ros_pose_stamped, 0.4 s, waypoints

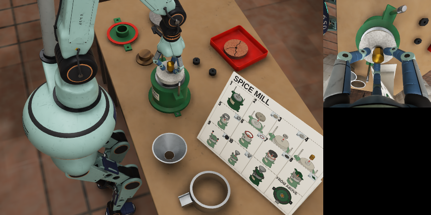R 295 -4 187, 0 0 -100, 98 -18 0, 36, tips 0 -26 146, 22 13 147, -23 13 146. Base. Camera -63 -894 1275, 20 54 -82, 94 -34 0
pose: {position: {x: 0.2951, y: -0.0045, z: 0.1871}, orientation: {x: 0.767, y: 0.642, z: -0.001, w: 0.001}}
gripper: {position: 0.0362}
thumb: {thumb_x: 0.0000, thumb_y: -0.0260, thumb_z: 0.1465}
index: {index_x: 0.0223, index_y: 0.0132, index_z: 0.1468}
middle: {middle_x: -0.0229, middle_y: 0.0130, middle_z: 0.1462}
base: {forward: 0.0000, left: 0.0000, turn_left: 0.000}

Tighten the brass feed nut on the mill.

pose: {position: {x: 0.2973, y: -0.0042, z: 0.1871}, orientation: {x: 0.435, y: 0.900, z: 0.000, w: 0.001}}
gripper: {position: 0.0363}
thumb: {thumb_x: 0.0000, thumb_y: -0.0264, thumb_z: 0.1465}
index: {index_x: 0.0225, index_y: 0.0135, index_z: 0.1468}
middle: {middle_x: -0.0231, middle_y: 0.0128, middle_z: 0.1462}
base: {forward: -0.0001, left: 0.0001, turn_left: 0.000}
